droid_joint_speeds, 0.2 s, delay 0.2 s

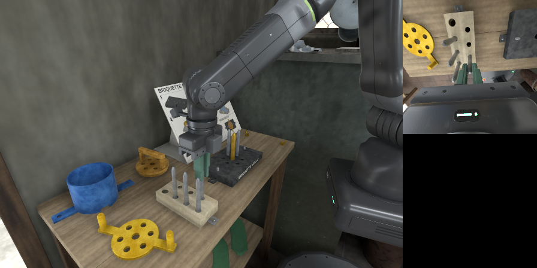R joints -33 40 90 0 50 48, 503 208 113, 0 0 -100, -26 -97 0, 11. Torso joints 443. Camera 332 614 418, 36 -84 -41, -92 -39 0

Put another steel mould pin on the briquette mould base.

[0.00, -0.25, -0.08, 0.00, 0.33, -0.01, 1.00, 0.000]
